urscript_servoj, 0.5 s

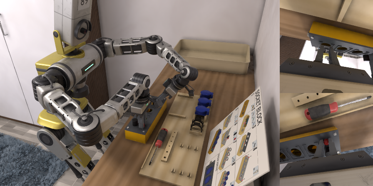R joints 82 31 -79 110 -94 99 81, 395 -86 72, 0 0 -100, -7 -100 0, 16. L joints 96 17 -107 64 -51 109 -136, 420 109 88, -64 4 -77, -6 -100 0, 18. Torso joints 318. Base. Camera 675 -836 707, -31 80 -51, 94 34 -4
servoj([1.4352, 0.5451, -1.3816, 1.9150, -1.6461, 1.7206, 1.4186]) # right
rq_move(218) # right
servoj([1.6821, 0.2900, -1.8648, 1.1162, -0.8878, 1.9052, -2.3733]) # left
rq_move(214) # left
set_torso([0.318])
set_base([0.000, 0.000, 0.0000])

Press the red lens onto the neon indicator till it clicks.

servoj([1.4321, 0.5438, -1.3807, 1.9076, -1.6421, 1.7206, 1.4130]) # right
rq_move(184) # right
servoj([1.6813, 0.2906, -1.8653, 1.1171, -0.8886, 1.9037, -2.3734]) # left
rq_move(216) # left
set_base([0.000, 0.000, -0.0005])
